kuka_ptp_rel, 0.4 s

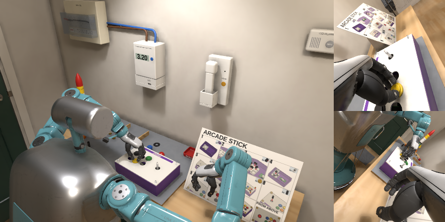R joints 124 93 -86 108 131 -96 -62, 381 -391 144, 0 0 -100, 6 100 0, 38, tips 16 20 124, 24 73 125, 7 73 125. L joints 129 32 -98 130 82 -51 43, 411 -3 99, 1 0 -100, -46 89 0, 13, tips 15 -33 124, 24 -61 125, 6 -61 125. Torso joints 153. Base. Camera -244 -684 842, 71 53 -46, 59 -81 -1

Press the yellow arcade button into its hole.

R: PTP_REL {A1 -0.03, A2 -0.09, A3 -0.02, A4 -0.13, A5 -0.01, A6 0.00, A7 -0.04}
R: GRIP(37.2)
L: PTP_REL {A1 -0.85, A2 0.02, A3 -0.61, A4 0.27, A5 -1.52, A6 0.29, A7 0.51}
L: GRIP(15.3)
L: SET_thumb({thumb_x -0.2, thumb_y 0.6, thumb_z 1.1})
